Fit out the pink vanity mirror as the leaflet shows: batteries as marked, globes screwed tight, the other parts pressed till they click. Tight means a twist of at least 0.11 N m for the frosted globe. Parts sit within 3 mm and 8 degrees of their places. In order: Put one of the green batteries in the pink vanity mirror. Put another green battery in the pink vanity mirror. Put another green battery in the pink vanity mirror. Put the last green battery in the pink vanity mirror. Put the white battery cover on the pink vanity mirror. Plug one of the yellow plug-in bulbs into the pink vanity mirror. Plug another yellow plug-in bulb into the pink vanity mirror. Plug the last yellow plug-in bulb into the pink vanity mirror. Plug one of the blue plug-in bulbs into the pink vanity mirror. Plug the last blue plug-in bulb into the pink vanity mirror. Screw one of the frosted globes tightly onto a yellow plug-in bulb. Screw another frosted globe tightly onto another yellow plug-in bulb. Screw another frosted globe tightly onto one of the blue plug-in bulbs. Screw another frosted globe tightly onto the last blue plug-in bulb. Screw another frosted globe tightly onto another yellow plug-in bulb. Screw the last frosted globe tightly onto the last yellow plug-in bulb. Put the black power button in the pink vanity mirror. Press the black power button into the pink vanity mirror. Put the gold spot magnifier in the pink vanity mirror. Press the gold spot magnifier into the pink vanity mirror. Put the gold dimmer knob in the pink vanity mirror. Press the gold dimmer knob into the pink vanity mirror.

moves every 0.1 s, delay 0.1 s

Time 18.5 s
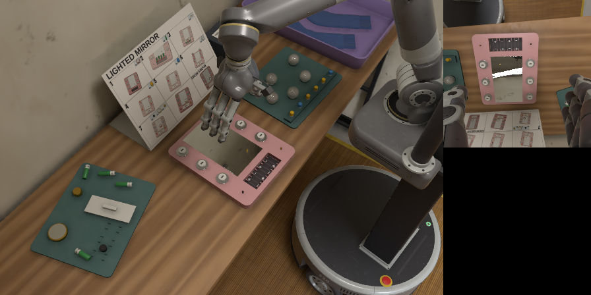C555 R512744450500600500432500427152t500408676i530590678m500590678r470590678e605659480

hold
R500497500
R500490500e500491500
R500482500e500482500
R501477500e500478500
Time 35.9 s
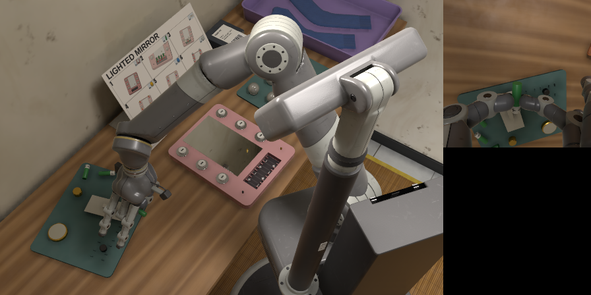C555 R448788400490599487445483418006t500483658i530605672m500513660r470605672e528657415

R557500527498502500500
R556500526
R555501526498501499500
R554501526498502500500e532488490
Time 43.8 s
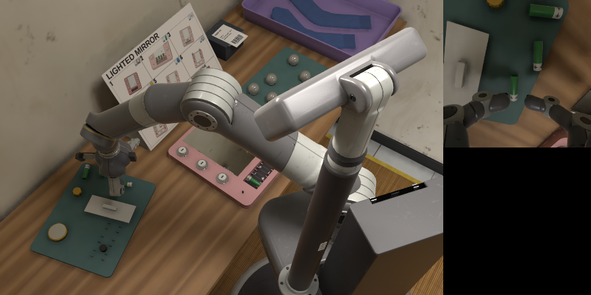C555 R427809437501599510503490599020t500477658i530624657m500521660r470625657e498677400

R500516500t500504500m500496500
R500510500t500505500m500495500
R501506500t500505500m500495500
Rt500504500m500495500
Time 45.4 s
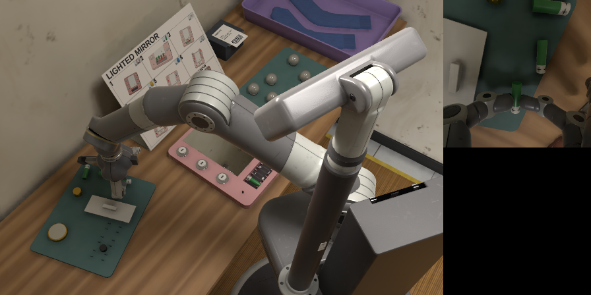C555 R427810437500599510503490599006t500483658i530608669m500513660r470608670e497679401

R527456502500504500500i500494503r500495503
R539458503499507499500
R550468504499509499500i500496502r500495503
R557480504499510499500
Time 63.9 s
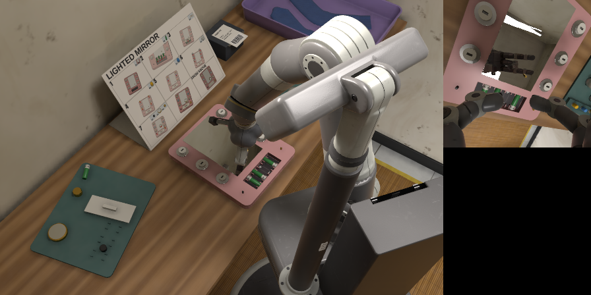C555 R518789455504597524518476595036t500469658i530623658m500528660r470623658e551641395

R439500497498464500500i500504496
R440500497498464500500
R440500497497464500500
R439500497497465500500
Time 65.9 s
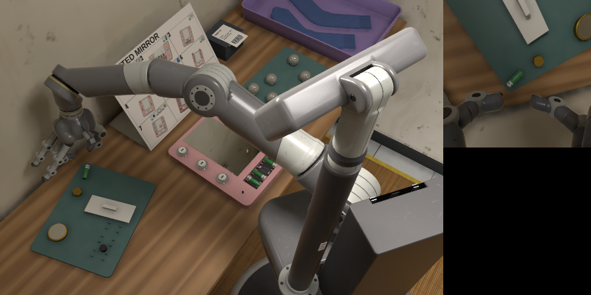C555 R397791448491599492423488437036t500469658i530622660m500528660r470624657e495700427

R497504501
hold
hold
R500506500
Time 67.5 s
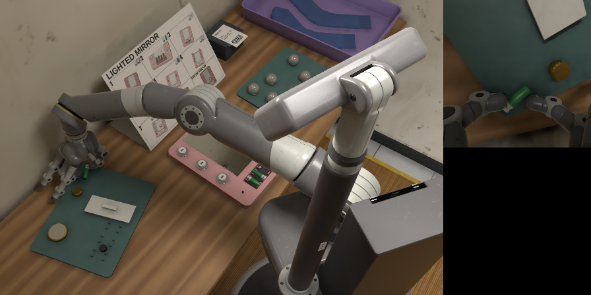C555 R395816448492599492425489434026t500474658i530621660m500523660r470624657e490716427

Rt500503500m500495500
Rt500504500m500495500
Rt500504500m500495500
Rt500504500m500495500
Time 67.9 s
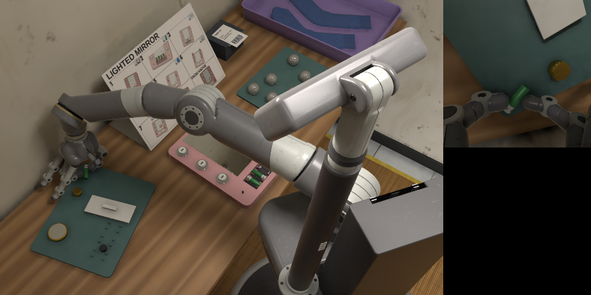C555 R395816448492599493425489434017t500477658i530621660m500517660r470624657e490716427

Rt500505500m500494500
Rt500500499m500498499
Rt500502498i500500499m500496497r500494505
Ri500496503r500493506
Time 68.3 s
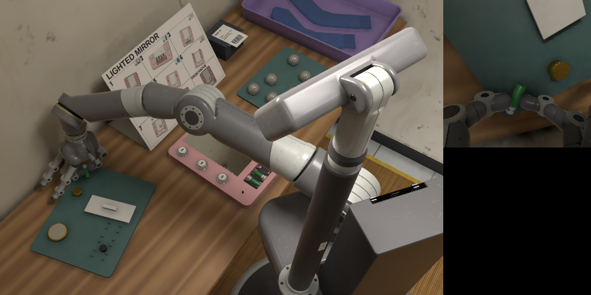C555 R395816448492599493425489434010t500480659i530621660m500513661r470624657e490716427

Rt500504498i500495504m500495498r500493506
Ri500496503r500492506
Ri500498501r500492506
Ri500499500r500492506
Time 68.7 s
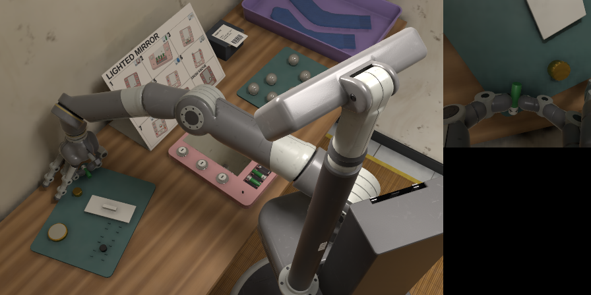C555 R395816448492599493425489434007t500481657i530611668m500511660r470615665e490716427

Rt500503499i500501499r500492505
Rr500494504
hold
Rm500495498r500496502
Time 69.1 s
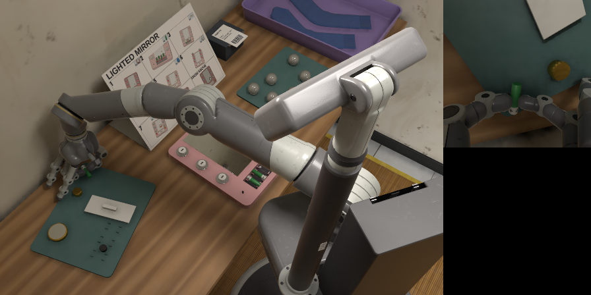C555 R395816448492599493425489434007t500481658i530606671m500511660r470607670e490716427

R500497500
R500494500
R500489500t500503499r500497501
R502483500
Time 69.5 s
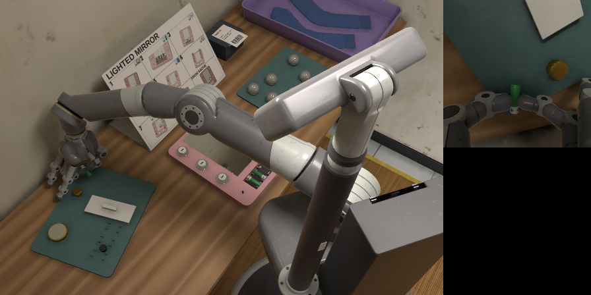C555 R395815448492599493425489434006t500481658i530606671m500511660r470603672e491715427

R507471500
R515461500500499499500
R527456501
R537458501500499499500
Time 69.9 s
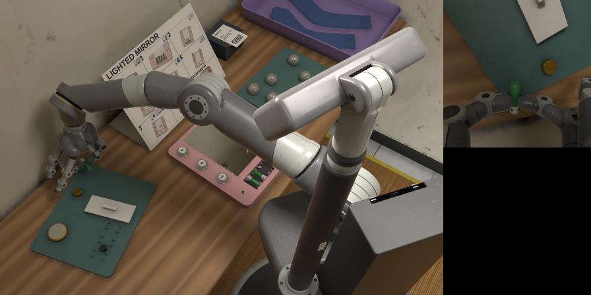C555 R398803448492599493426489434006t500481658i530606671m500511660r470600673e494704428

R547468501501498499500
R555479501
R558490501500498498500
R559497501
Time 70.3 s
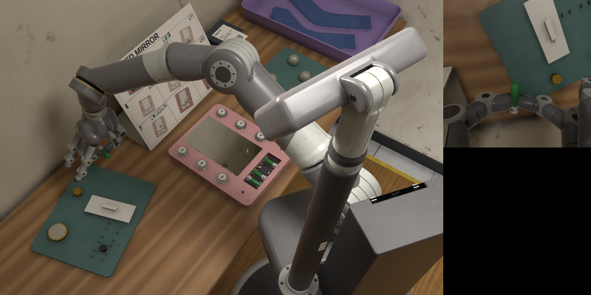C555 R417789448492600494427490432006t500481658i530606671m500511660r470600673e511680430

R559500501500498498500e539470504
R560500501500497498500
R560500501
R559500501500498499500
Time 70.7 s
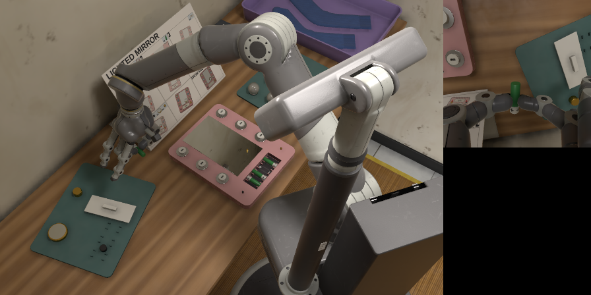C555 R443788449494600495429492430006t500481658i530606671m500511660r470600673e528666431

R558500501500498499500
R559500501500498498500
R559500501500498498500
R558500501500498499500
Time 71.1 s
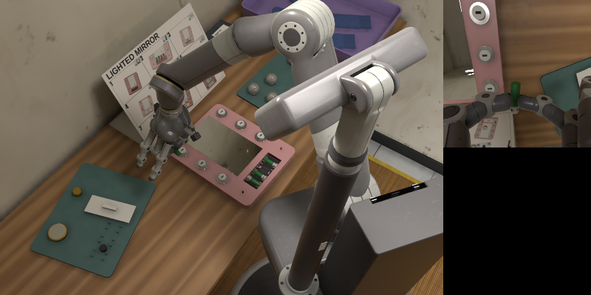C555 R469788449495600495431493428006t500481658i530606671m500511660r470600673e544655427

R558500501500498499500
R559500501500498498500
R558500500500498498500
R558500500500498499500
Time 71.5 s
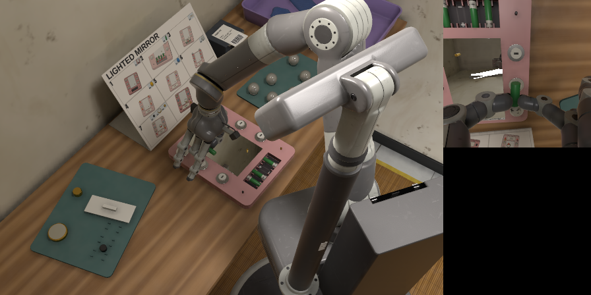C555 R495788450496600496434494425006t500481658i530606671m500511660r470600673e558648420

R559500501500498499500
R558501501500498498500
R551510501500498498500
R543521501
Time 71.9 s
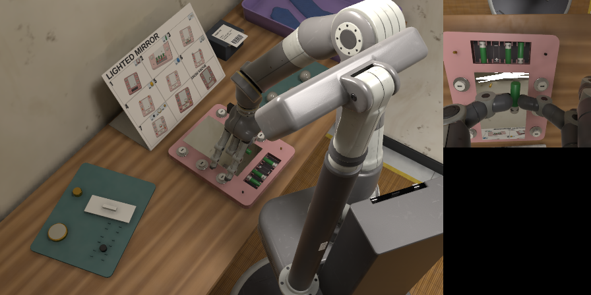C555 R521788450497600496436495423006t500481658i530606671m500511660r470600673e568642410

R531527501500499499500
R520526500
R509516499
hold
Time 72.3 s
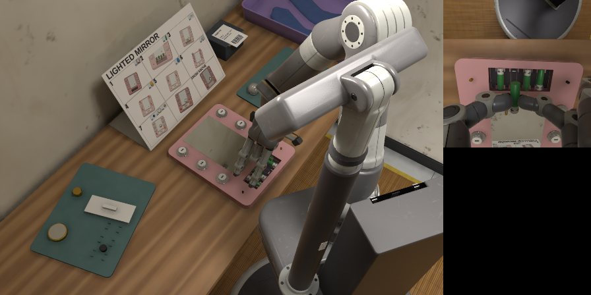C555 R536799450497600496438495422006t500481658i530606671m500511660r470600673e572645416

R500500500
hold
hold
R500504500501500500500m500496498r500501500
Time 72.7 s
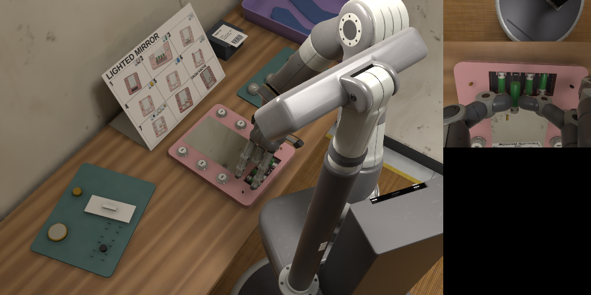C555 R536800450498600496438496422006t500481658i530606671m500511660r470600673e571645417

R499509499501500501500i500506495r500503498
R499517499501500501500i500508495m500497499r500505498
R499522500501500501500i500508494r500506497
R499520500501500501500t500502499i500508494r500506497
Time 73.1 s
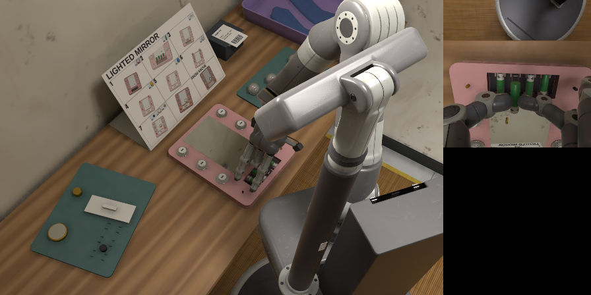C555 R536805450497600498438496422006t500481658i530607671m500511660r470603672e570647421

R500515500i500507495r500504497
R500510500i500507495r500503497
R500508500r500503498
R500506500i500504497
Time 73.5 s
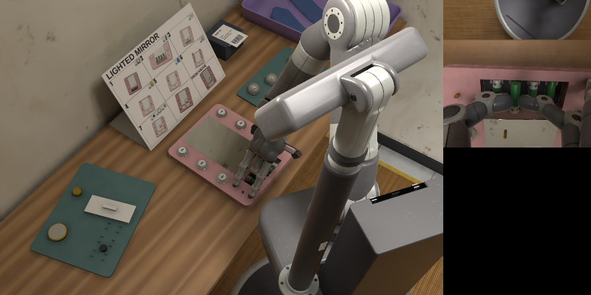C555 R536812450496600498438496422006t500482658i530613667m500511660r470609669e566651428

R500505500m500498499
Rt500501500i500499500m500499500r500498501
Rt500499500i500498502m500501500r500499501
Rt500498500m500502500
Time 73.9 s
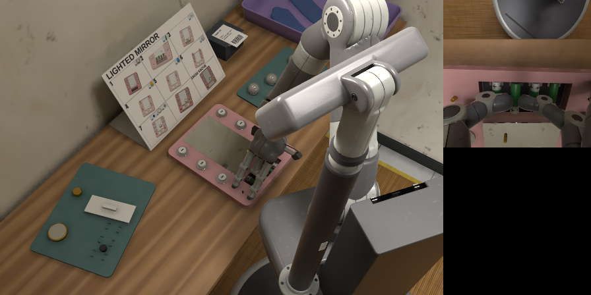C555 R536814450494600497438494422006t500482658i530617664m500511661r470612666e567652431

Rt500496500i500502499m500504500r500498501
Ri500501500m500503500r500499500
Ri500498502
Rt500498500r500496502
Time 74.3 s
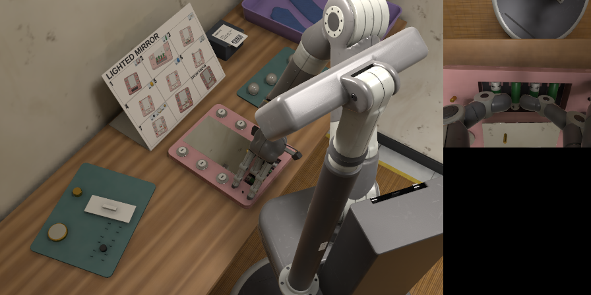C555 R536814450494600497438494422012t500479658i530618663m500514661r470613666e567652431

Ri500499501r500495503
Rt500498501i500497502
Rt500498501r500495504
Ri500496503r500494504
Ri500499501r500494504
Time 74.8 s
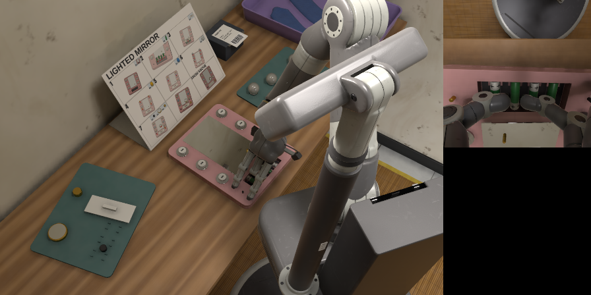C555 R536814450494600497438494422014t500478658i530617664m500515661r470612666e567652430

Rr500494504
R501499500i500497502r500493504
R501496500i500495503
R501491500t500501500i500496503r500493505
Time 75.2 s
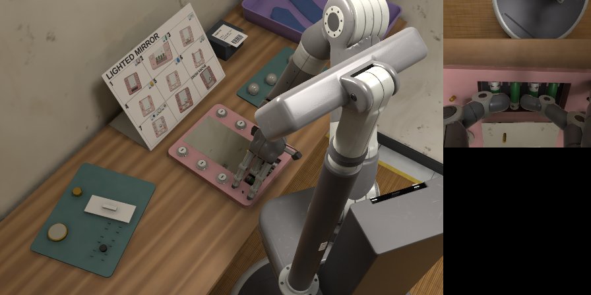C555 R536813450494600497438494422014t500477658i530616664m500515661r470611667e567652430

R500486501t500503500i500499501
R500475500i500503498m500503500r500504498
R500465500t500503500i500507494m500502500r500512492
R500461500i500509493r500515489
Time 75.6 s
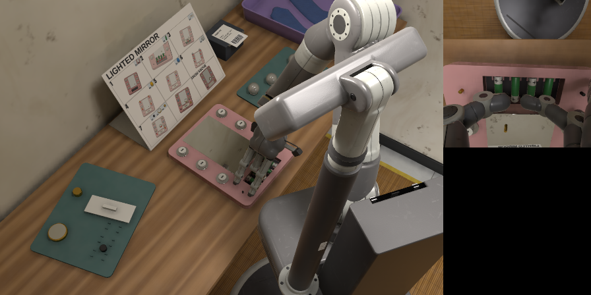C555 R536807450496600498438496422013t500479658i530614666m500515661r470606671e570648423

R500462500i500509493r500513490
R500470500i500506495r500509493
R500481500
R500491501
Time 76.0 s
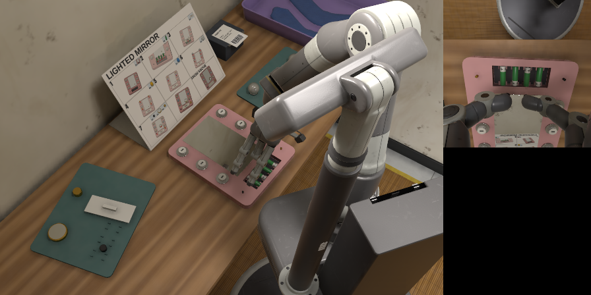C555 R536790450496600499438497422013t500480658i530623658m500517661r470623658e572641403

Rr500501499
hold
R500500499
hold
Rt500493507m500507506
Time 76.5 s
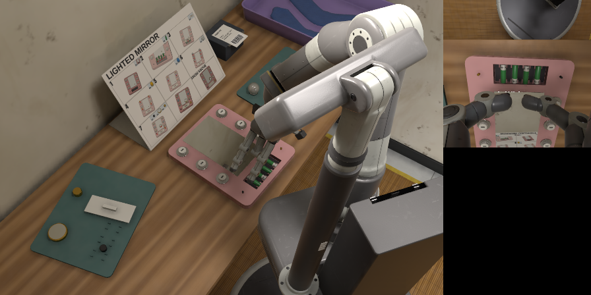C555 R536789450496600498438496422013t500480658i530623658m500517661r470625657e572640402

Rt500473519m500529517
Rt500449521i500501498m500555519
Rt500441513m500563511
Rt500452502i500502498m500546501
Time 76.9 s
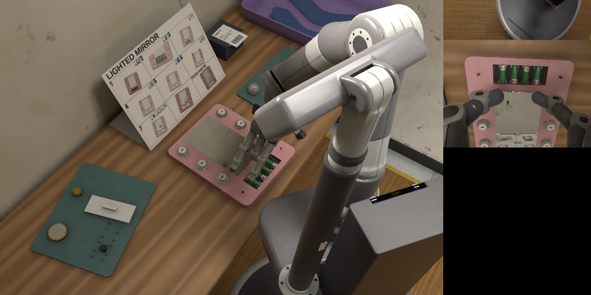C555 R536789450496600498438496422061t500459675i530623658m500543677r470625657e572640402

Rt500471496i500503497m500524496
Rt500485496i500503497m500508498
Ri500505496m500503499
R499500500t500500499i500504496m500497500
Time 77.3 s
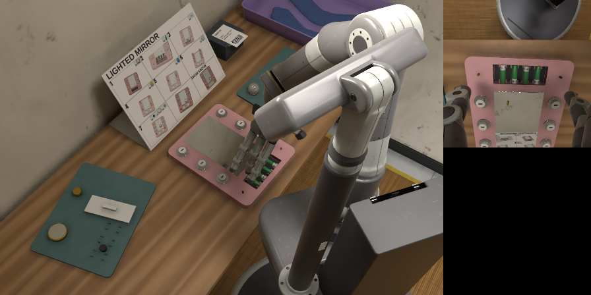C555 R536789450496600498438496422152t500411677i530620661m500589678r470625657e572640402

R494500499500499500500t500510499m500488500
R487499496t500510499
R474499492500498500500t500510499i500504496m500490499
R463499489500496500500t500508499m500489499
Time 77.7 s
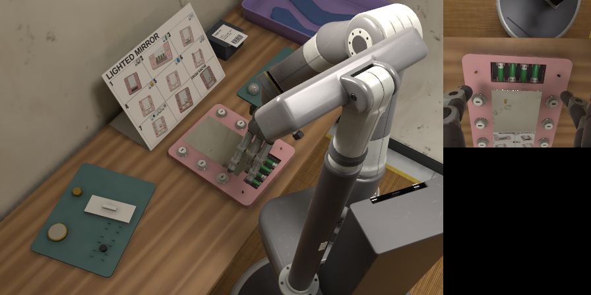C555 R533788449496600498438496421139t500417676i530620661m500580679r470625657e572640403

R452499487500495500500t500508500m500489500
R444500484500495500500t500507500m500488500
R440500482501494500500t500507500m500487500
R440500482501494500500t500507500m500488500
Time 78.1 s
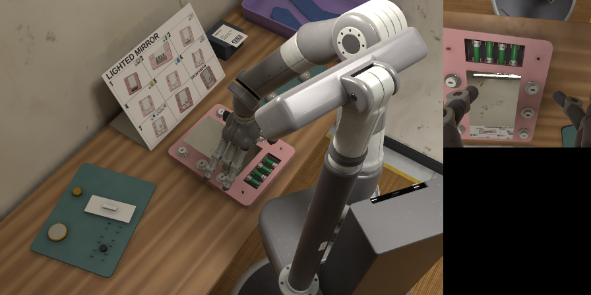C555 R513788443497600498444497417118t500426676i530620661m500567678r470625657e566642409

R441500483500494500500t500507500m500488500
R441500483500494500500t500508499m500488500
R440500483500494500500t500509500m500488500
R440500482500494500500t500510500m500488500
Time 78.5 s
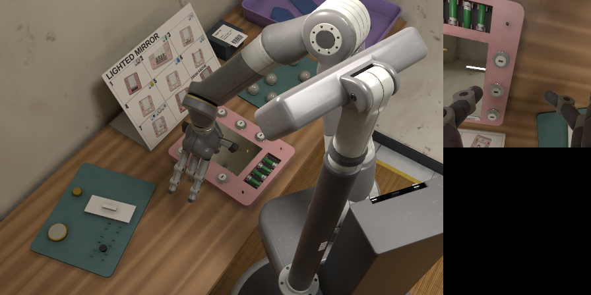C555 R486788436498600499451498413096t500434676i530620661m500552678r470625657e553648417

R440500482500494501500t500510500m500488500
R441500483500494501500t500510500m500488500
R441500483501495500500t500509500m500488500
R441500482501495500500t500511500m500488500
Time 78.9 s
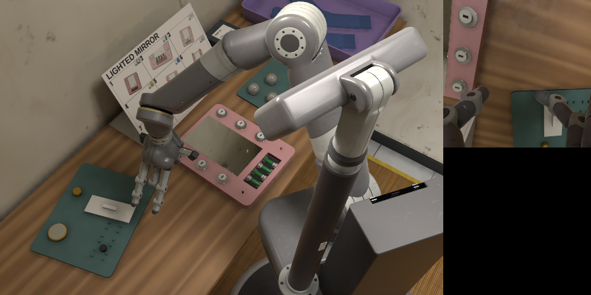C555 R460788428499600499460499409071t500444676i530620661m500538678r470625657e536656423

R441500482500494501500t500512500m500488500
R442499483500494501500t500512500m500494500
R447499485501495501500t500512500m500495500
R456501487501496501500t500512500m500496500
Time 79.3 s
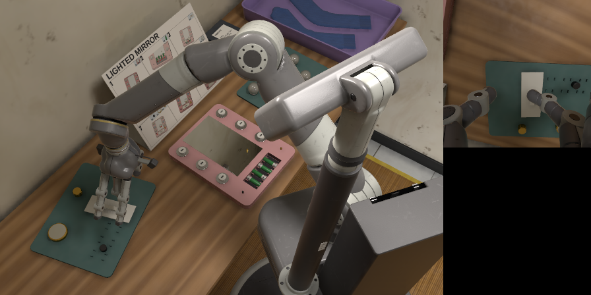C555 R434788420500600499467499406045t500456676i530620661m500525678r470625657e518668424

R469506491501497501500t500512500m500497500
R480511495500498501500t500513500
R490508497500499501500t500502499i500505496m500496499r500499501
Rt500503499i500503498m500492498r500495504
